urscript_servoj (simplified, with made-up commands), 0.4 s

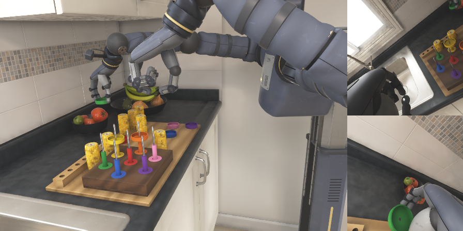R joints 100 -7 -98 40 -113 86 -99, 711 3 200, 0 0 -100, 83 -56 0, 50, tips 15 12 124, 24 77 126, 6 77 126, -10 43 56, -22 42 51. L joints 115 89 -81 108 95 -86 10, 440 440 307, 0 0 -100, -98 18 0, 6, tips 17 -32 106, 18 -63 108, 7 -43 74, -10 -40 66, -22 -39 60. Torso joints 731. Base. Camera 353 971 437, 9 -95 -31, -100 -8 -6
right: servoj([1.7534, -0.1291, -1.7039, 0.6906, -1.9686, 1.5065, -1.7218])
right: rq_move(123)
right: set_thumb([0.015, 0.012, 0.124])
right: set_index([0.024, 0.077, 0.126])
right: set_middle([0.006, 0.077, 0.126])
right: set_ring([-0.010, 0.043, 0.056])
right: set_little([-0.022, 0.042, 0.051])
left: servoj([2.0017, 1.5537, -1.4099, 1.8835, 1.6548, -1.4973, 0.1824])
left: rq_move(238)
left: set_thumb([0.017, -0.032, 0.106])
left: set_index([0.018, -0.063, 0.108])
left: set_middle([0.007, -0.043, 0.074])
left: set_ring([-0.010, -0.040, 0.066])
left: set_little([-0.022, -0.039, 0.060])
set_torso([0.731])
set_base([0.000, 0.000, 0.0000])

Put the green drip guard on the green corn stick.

right: servoj([1.7573, -0.1279, -1.7052, 0.7049, -1.9702, 1.5122, -1.7100])
right: rq_move(162)
right: set_thumb([0.015, 0.025, 0.123])
right: set_index([0.023, 0.070, 0.125])
right: set_middle([0.006, 0.070, 0.124])
right: set_little([-0.021, 0.041, 0.052])
left: servoj([2.0036, 1.5631, -1.4082, 1.8854, 1.6586, -1.4979, 0.1761])
left: set_index([0.018, -0.062, 0.108])
left: set_middle([0.007, -0.044, 0.073])
left: set_little([-0.022, -0.040, 0.059])
set_base([-0.002, 0.000, 0.0323])
